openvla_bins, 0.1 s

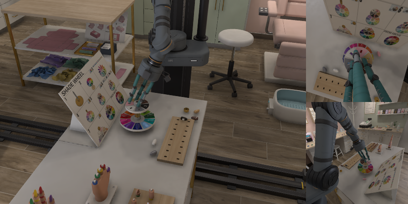R -81 -6 1482, -42 80 42, -66 -59 47, 35. Base. Camera 985, 1 -82 -57

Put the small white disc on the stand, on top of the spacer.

128 128 128 128 128 128 0 128 128 128
